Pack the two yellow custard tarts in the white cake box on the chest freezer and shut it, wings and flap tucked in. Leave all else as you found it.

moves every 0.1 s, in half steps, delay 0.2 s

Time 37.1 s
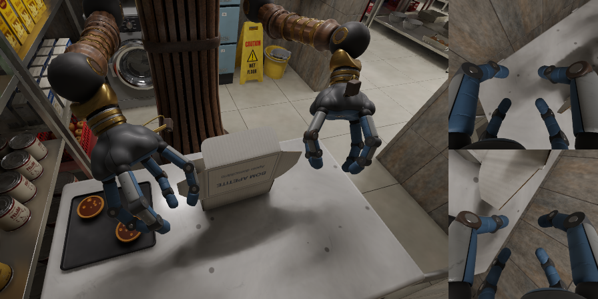C550 R478602294553565446505434425080t500450679i550500679m500550679r450500679e413562433 L568600324491565425410463479080t500550678i549500678m500451678r451500678e534564473

hold
hold
hold
R501498503
R501498503
hold
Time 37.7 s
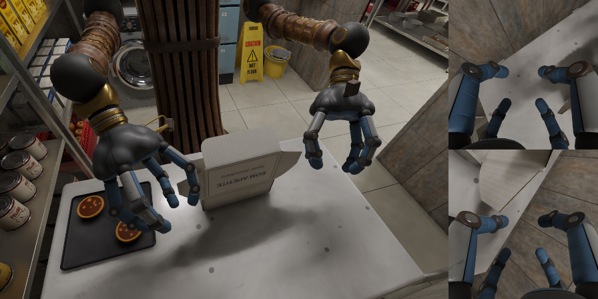C550 R479602294553565446504434425080t500450679i550500679m500550679r450500679e413562433 L568600324491565425410463479080t500550678i549500678m500451678r451500678e534564473

hold
R506498515502500501500 L486498508503500499500
R511498526504500502500 L473498515
R510496531504500502500 L472498519502500501500
R505496528 L477498521504500502500
R506496531 L477496521
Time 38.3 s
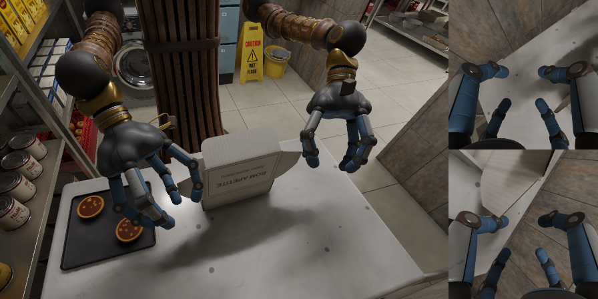C550 R480602298552567447505435424080t500451679i550500679m500550679r450500679e413563436 L565600326491566426410463478080t500550678i549500678m500451678r451498678e532565475

R509496534 L471498520
R510500540 L464498524r498506500
R510502544501502498500 L464500528497498501500r498506500
R513502546498506499500t500499500 L463502530496494500500r499505500
R517506548496508498500 L458506527494492499500r499504501
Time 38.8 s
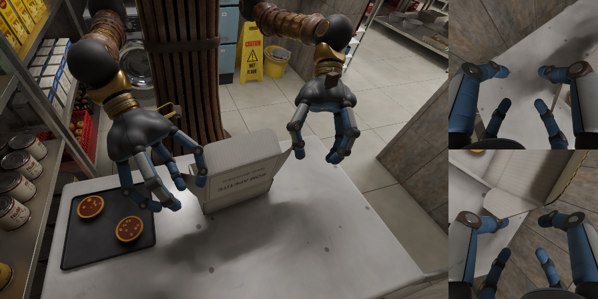C550 R482602307552567447505435424080t500451679i550500679m500550679r450500679e413565444 L557600333491567426410463478080t500550678i549500678m500451678r450499678e529566483

R523508545494510499500 L453510520495490497500
R524508539495512502500i501497501 L453512515497486496500
R521512537495512502500i502497501 L457518515497486496500r501502500
R515516535493510501500t500500499i501497500 L463522518496490495500r501501500
R507524538485504499500 L474528527486498492500r501500500
